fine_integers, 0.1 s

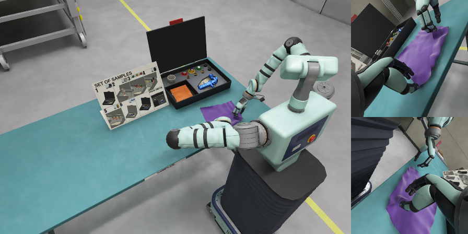R 354 -70 48, -2 0 -100, -1 100 0, 26, tips 12 20 104, 18 58 106, 4 59 106. L 324 124 48, 3 -5 -100, -93 37 -4, 22, tips 12 -22 104, 18 -56 105, 3 -56 105. Base. Camera -321 802 1180, 57 -34 -75, -52 -85 0
35405,-6986,4841,136,-31181,-27,2569,1237,2027,10421,1759,5844,10561,358,5867,10557,32441,12403,4760,17534,-26010,847,2168,1233,-2203,10429,1797,-5629,10523,331,-5635,10518,0,0,0

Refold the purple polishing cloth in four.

35893,-6911,4005,463,-31353,-25,2603,1250,1996,10424,1756,5853,10559,361,5876,10554,32435,12369,4765,17534,-26011,844,2179,1246,-2151,10434,1792,-5556,10521,335,-5634,10514,-11,4,1
